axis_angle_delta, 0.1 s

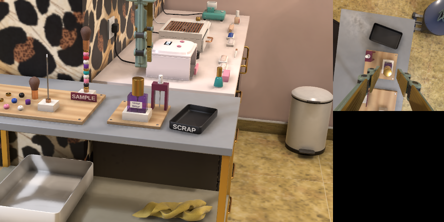R 664 -670 1002, -2 1 -100, -1 100 1, 56. Camera 340 844 1424, 15 -92 -35, -98 -18 4

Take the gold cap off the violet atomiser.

position: 1.4 0.0 -4.5; rotation: -0.39 -0.92 0.05 1.2
